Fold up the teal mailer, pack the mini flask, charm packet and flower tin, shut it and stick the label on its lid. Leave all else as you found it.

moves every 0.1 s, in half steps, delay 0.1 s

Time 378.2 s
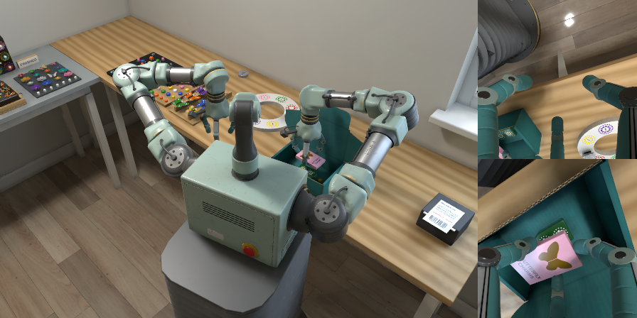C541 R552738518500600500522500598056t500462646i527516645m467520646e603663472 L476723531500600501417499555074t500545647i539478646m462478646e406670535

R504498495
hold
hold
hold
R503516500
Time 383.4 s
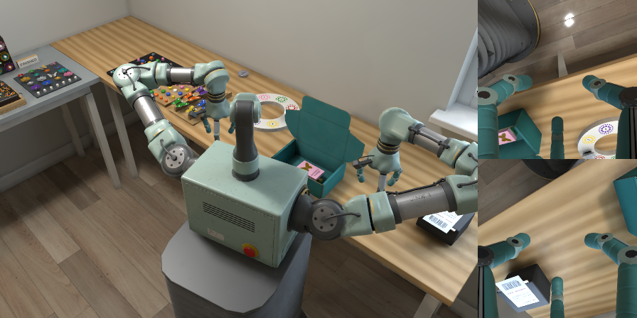C541 R597723462500600500522500598079t500452647i541524647m459523646e633664402 L476723531500600501417499555074t500545647i539478646m462478646e406670535

hold
hold
B499503496
B497508489
B494515480
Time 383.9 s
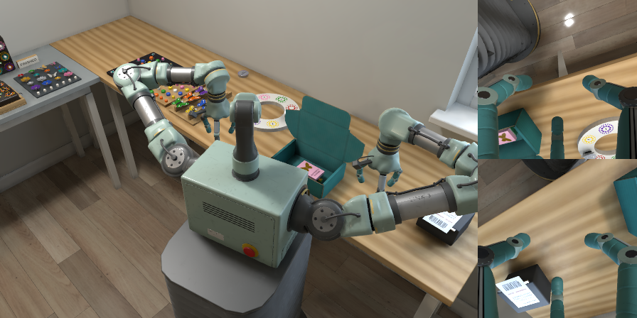C541 R597723461500600500522500598079t500452647i541524647m459523646e633664401 L476723531500600501417499556074t500545647i539478646m462478646e406670535

B492522472
B489528464
B488534456
B486539448
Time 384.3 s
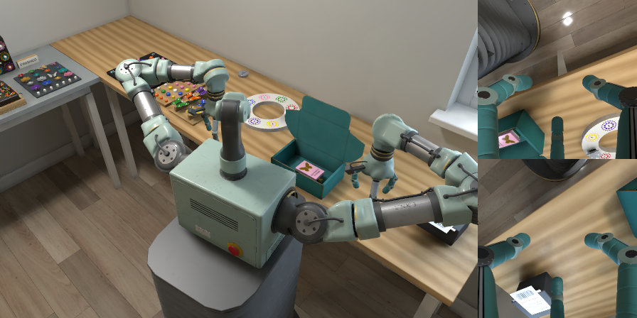C541 R590723454500600500530500595079t500452647i541524647m459523646e622664393 L475723534500600501422499563074t500545647i539478646m462478646e406670543

B485545441
R499498502 B483549435
B482554430
R496496502 B481558425
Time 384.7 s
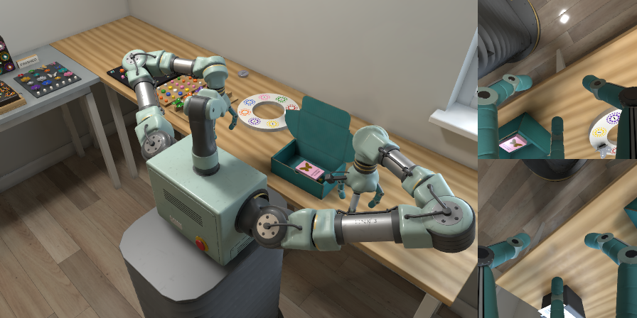C541 R575723442500600500546500589079t500452647i541524647m459523646e598664377 L475723540500600501434499575074t500545647i539478646m462478646e408670559

B480562420
B479564416
B479566414
B479568412
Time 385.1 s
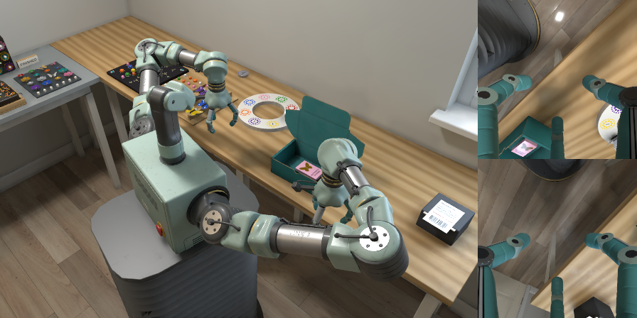C541 R550723430500600500565500576079t500452647i541524647m459523646e560664362 L476723548500600501453499588074t500545647i539478646m462478646e415670581

B478569411
B478569410
B478569411
B479568412
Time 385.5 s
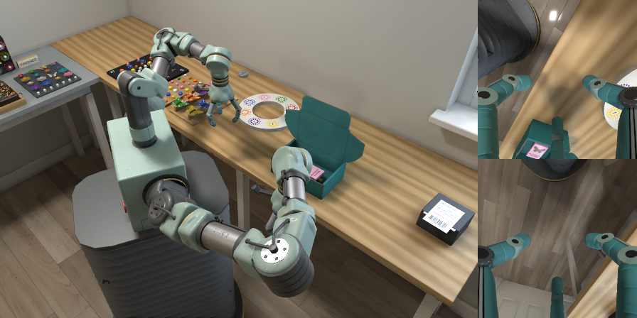C541 R522723424500600500582500558079t500452647i541524647m459523646e514664355 L479723557500600501476499597074t500545647i539478646m462478646e428670604

B479566414
B480563417
B480560421
B481557426
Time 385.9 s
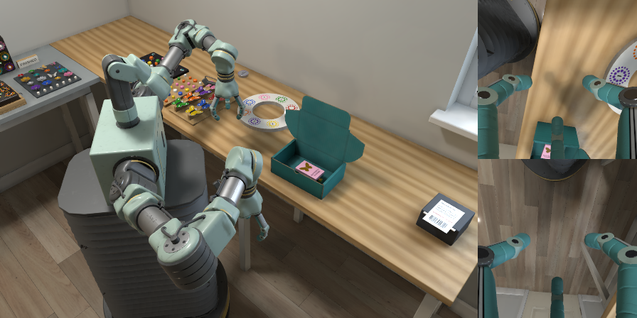C541 R494723424500600500593500536079t500452647i541524647m459523646e469664360 L484723564500600501500499600074t500545647i539478646m462478646e446670622

B482553431
B484549437
B485544443
B487538450
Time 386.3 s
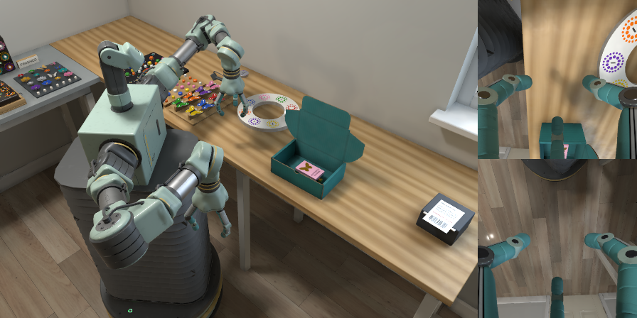C541 R470723431500600500599500516079t500452647i541524647m459523646e428664375 L490723569501600500521499598074t500545647i539478646m462478646e468670635

B488532457
B490526465
B492520474
B495513482
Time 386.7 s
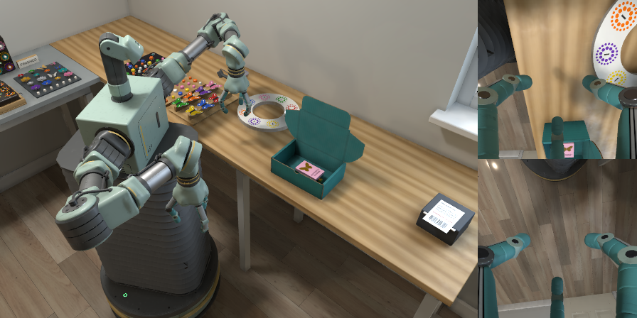C541 R459723436500600500600500506079t500452647i541524647m459523646e411664384 L493723571501600500531499595074t500545647i539478646m462478646e478670639

B498507491
hold
hold
hold
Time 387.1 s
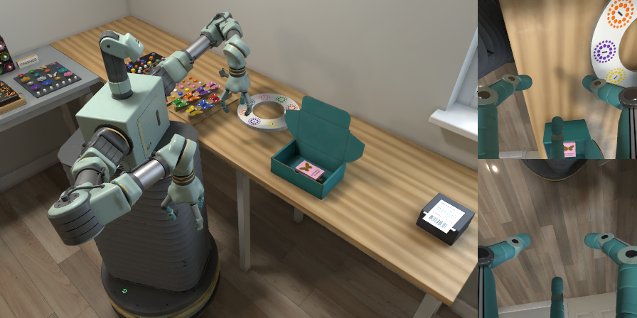C541 R458723436500600500600500504079t500452647i541524647m459523646e409664386 L494723571501600500532499595074t500545647i539478646m462478646e480670639

hold
hold
hold
hold
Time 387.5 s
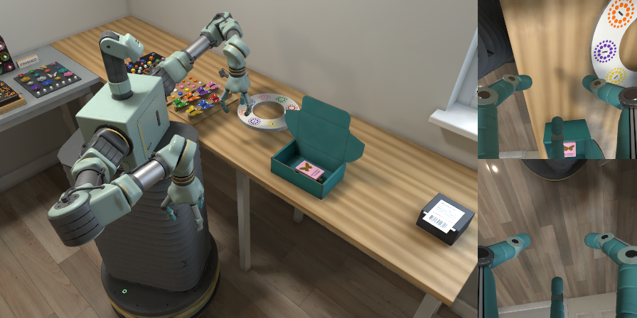C541 R458723436500600500600500504079t500452647i541524647m459523646e409664386 L494723571501600500532499595074t500545647i539478646m462478646e479670639

L498498509t500501500m499499500
L499500553500498500500t500507500i506496500m493496500
L501502605500496500500
L502506644500492500500
L501510658500488500500
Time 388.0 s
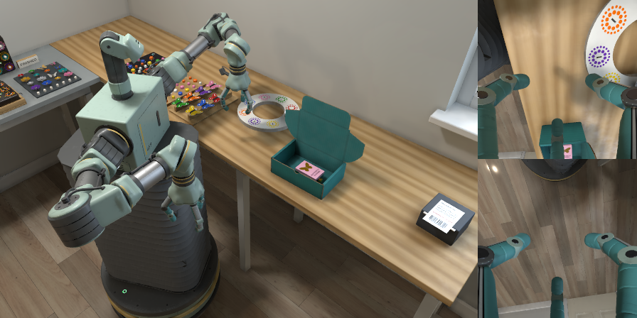C541 R458723436500600500600500504079t500452647i541524647m459523646e409664386 L494723578501600501531499595084t500550647i543475646m457475646e474673645

L501512658500484500500
L503512658500482500500
L505512656502482501500
L502514656503482500500
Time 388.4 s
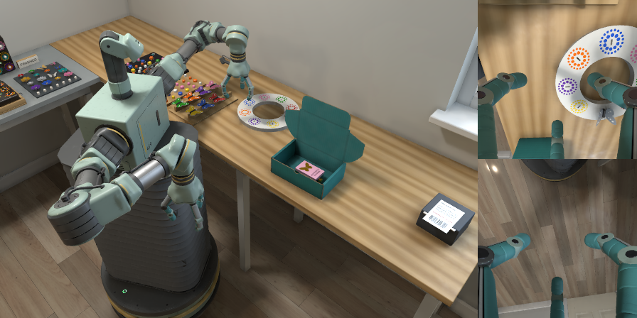C541 R458723436500600500600500504079t500452647i541524647m459523646e409664386 L495725605501600499524501597088t500552647i545474646m455474646e454687659

L502514656503482500500
L502514656503482500500e428534520
L503512658502484501500e435510515
L502512659503484500500e442488513
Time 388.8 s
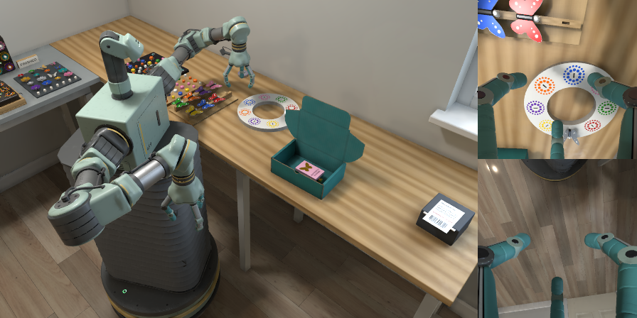C541 R458723436500600500600500504079t500452647i541524647m459523646e409664386 L496728632501600499513501599088t500552647i545474646m455474646e440699664

Re502498501 L502512659503484500500e453476509
Re502498501 L502512659503482500500e465466506
Re502500501 L503512658503482500500e483460502
L505510656503482500500
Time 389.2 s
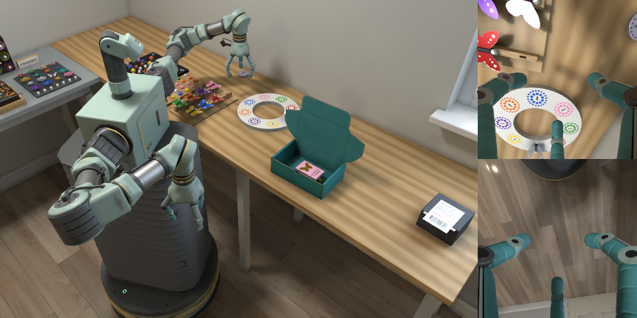C541 R458723436500600500600500504079t500452647i541524647m459523646e409663386 L496731663500600499502501600088t500552647i545474646m455474646e430695666

L506518652503482500500
L505530643501484498500
L504558625501484498500
L503582606503484500500
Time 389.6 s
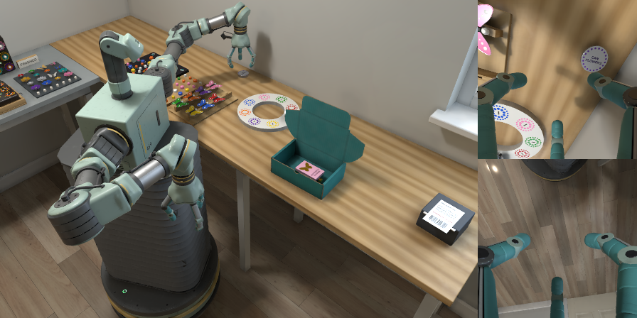C541 R458723436500600500600500504079t500452647i541524647m459523646e409664386 L497735686500600499493501600088t500552647i545474646m455474646e432692665

L502588578503488500500
L502576555
L502546530
hold
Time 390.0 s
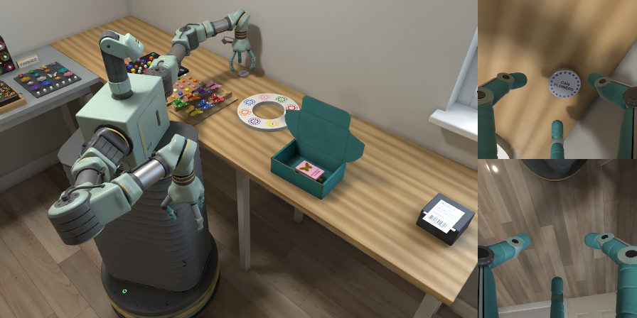C541 R458723436500600500600500504079t500452647i541524647m459523646e409664386 L497750703499600499485501599088t500552647i545474646m455474646e439694664

hold
hold
hold
hold
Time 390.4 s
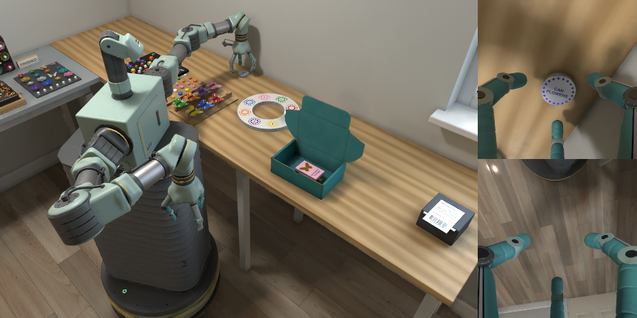C541 R458723436500600500600500504079t500452647i541524647m459523646e409664386 L497752704500600500485500599088t500552647i545474646m455474646e439694664

hold
L498496496
hold
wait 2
L504518498t500496500i496502500m504502500
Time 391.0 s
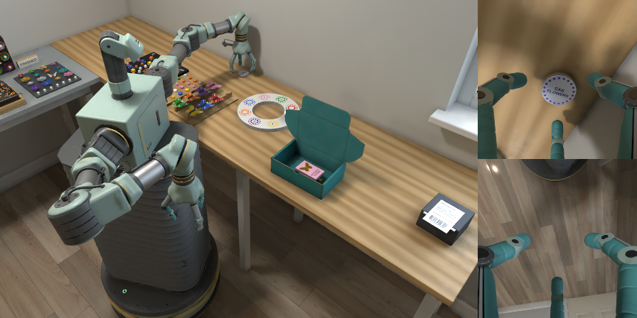C541 R458723436500600500600500504079t500452647i541524647m459523646e409664386 L498752703500600500485500599088t500552647i545474646m455474646e439694664

L508536499t500488500i489506500m511506500
L508542499t500488500i490506500
L503530500t500488500i490506500m510506500
L500514497t500488500i490506500m510506500
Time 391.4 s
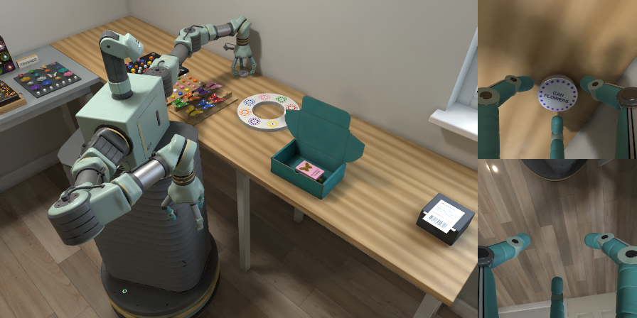C541 R458723436500600500600500504079t500452647i541524647m459523646e409664386 L499758703500600500485500599066t500540647i536479646m464479646e441695664

Lt500498500i498501500m502501500
Lt500494498i493504498m507504498
Lt500491497i489507497m511507497
Lt500489497i486508496m514508496
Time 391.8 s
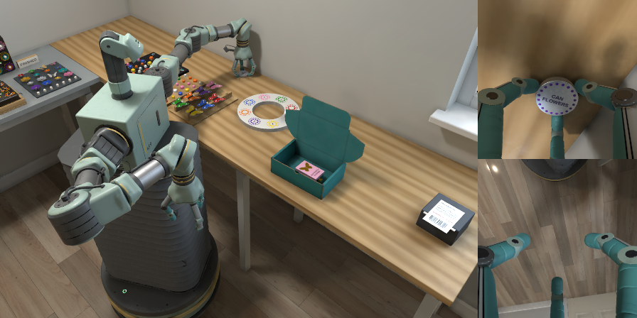C541 R458723436500600500600500504079t500452647i541524647m459523646e409664386 L499759703500600500485500599052t500533646i530483646m470483646e441695664

L500488497
L503446480
L509400459
L514372437501502498500
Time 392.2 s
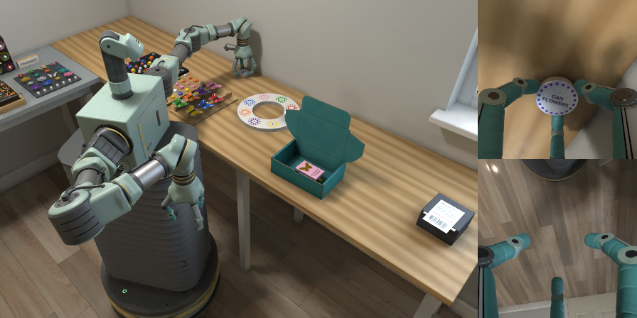C541 R458723436500600500600500504079t500452647i541524647m459523646e409664386 L500752701500600500485500599051t500532646i529483646m471483646e440694664

L515376423500508500500
L516408398500534500500e492496504
L516442376500562500500e490502503
L517474356500582500500
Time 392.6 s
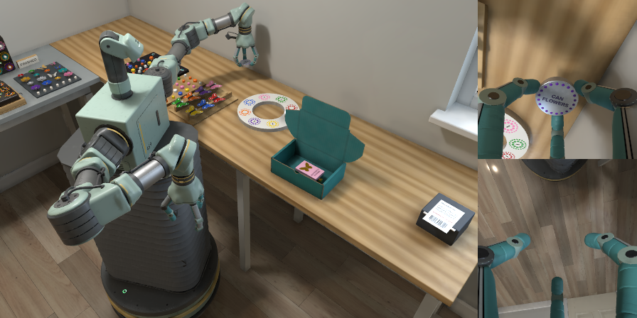C541 R458723436500600500600500504079t500452647i541524647m459523646e409664386 L503736688500600500496500600051t500532646i529483646m471483646e438692664

L514488346499588502500
L512496339499588502500
L513498337499590502500
L513498337497590500500
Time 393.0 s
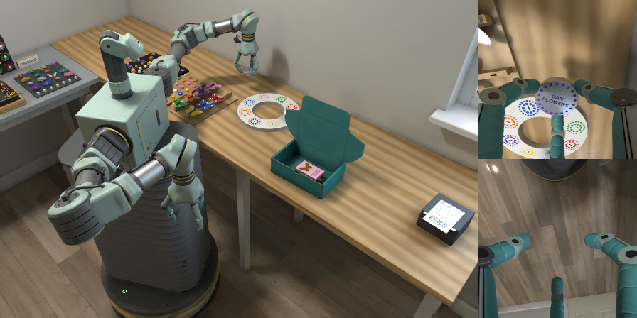C541 R458723436500600500600500504079t500452647i541524647m459523646e409663386 L506734661500600501546499589051t500532646i529483646m471483646e437693665

L516498337497590500500
L516498337497590500500
L515498339499590502500
L515498339499590502500
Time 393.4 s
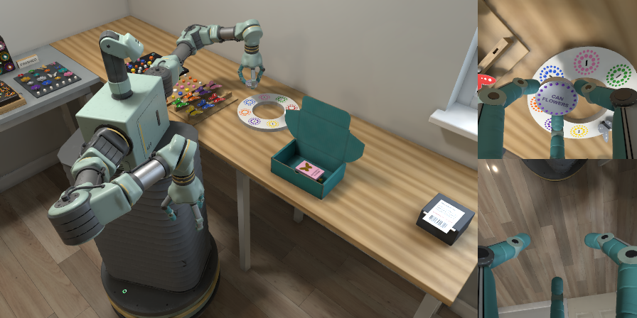C541 R458723436500600500600500504079t500452647i541524647m459523646e409663386 L509734633500600500585500552051t500532646i529483646m471483646e445693663

L513498340497588500500
Re500500500 L515498339498588499500e608498447
L515496341498588499500
L515496341500588500500
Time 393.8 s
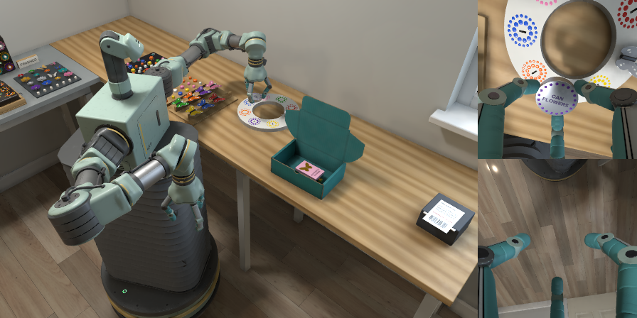C541 R458723436500600500600500504079t500452647i541524647m459523646e409663386 L512734602500600500600500495051t500532646i529483646m471483646e467693653

L515496341499588502500
L516498340499588502500
L516496340498588499500
L513496340498588499500
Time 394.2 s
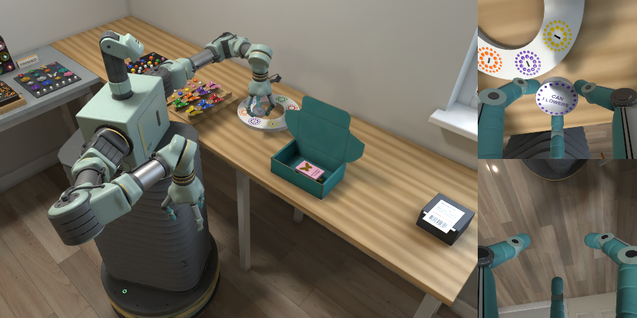C541 R458723436500600500600500504079t500452647i541524647m459523646e409663386 L515734574499600501583501444051t500532646i529483646m471483646e487691636

L515496341498588499500
L520498345497588500500
L530498351497588500500
L553498364498588499500
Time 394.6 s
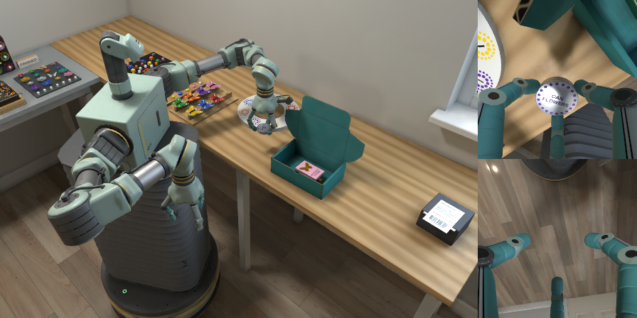C541 R458723436500600500600500504079t500452647i541524647m459523646e409663386 L518734550500600500549501413051t500532646i529483646m471483646e499689620

L578496381498588499500
L604496396498588499500
L620498409498582499500
L627500416498556499500
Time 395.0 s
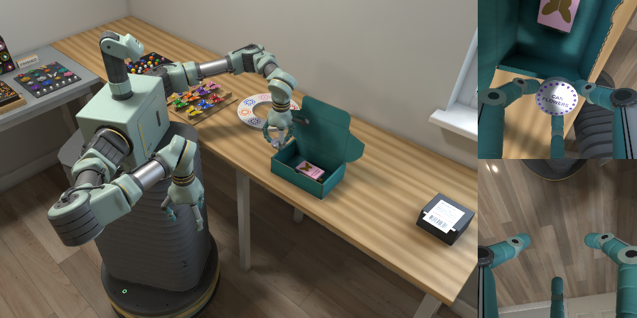C541 R458723436500600500600500504079t500452647i541524647m459523646e409663386 L535734527499600500492500400051t500532646i529483646m471483646e509683592

L622504425
L599514445
L570522469500500497500
L537522491
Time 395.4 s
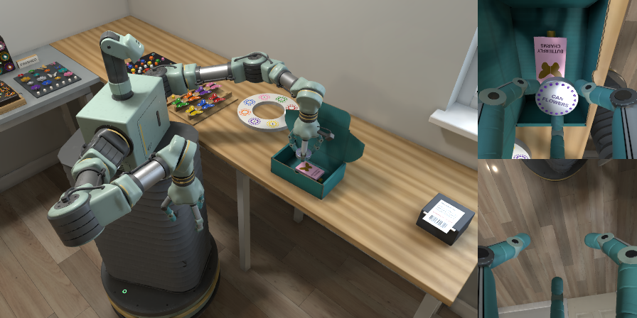C541 R458723436500600500600500504079t500452647i541524647m459523646e409663386 L552736516499600500480500402051t500532646i529483646m471483646e510681575

hold
hold
hold
hold
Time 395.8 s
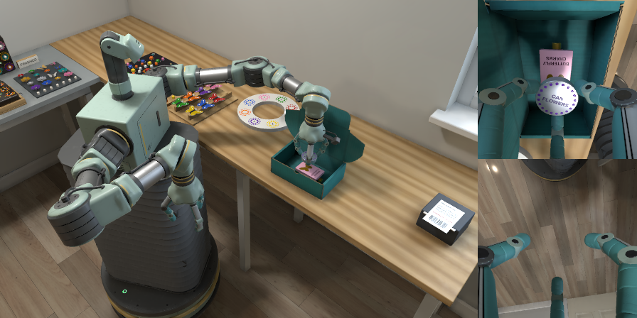C541 R458723436500600500600500504079t500452647i541524647m459523646e409663386 L555738516500600500480500402051t500532646i529483646m471483646e510683570

hold
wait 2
L498498506
hold
hold
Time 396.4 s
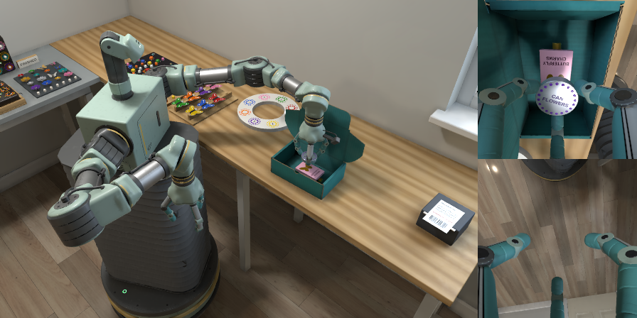C541 R458723436500600500600500504079t500452647i541524647m459523646e409663386 L555738516500600500480500402051t500532646i529483646m471483646e510683570

hold
L498516503
L499536502500502500500
L498552503e504546498
L499552502e502544497
